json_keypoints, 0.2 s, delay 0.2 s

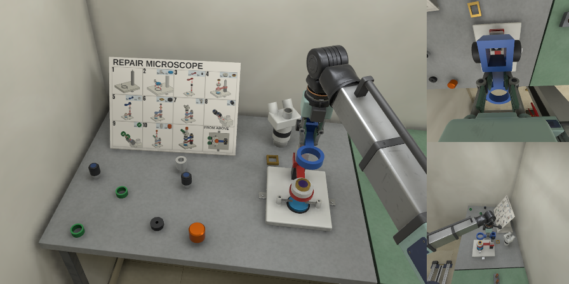R 324 -641 218, 0 0 -100, -100 0 0, 21. Base. Camera 486 142 891, 9 -73 -67, -99 -12 1
{"arm": {"points": [323.9, -640.9, 337.7, 344.6, -640.6, 217.7, 303.4, -640.4, 217.7]}, "base": [0.0, 0.0, 0.000]}

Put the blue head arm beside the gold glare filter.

{"arm": {"points": [323.6, -639.4, 316.0, 333.9, -640.3, 196.0, 313.9, -640.1, 196.0]}}
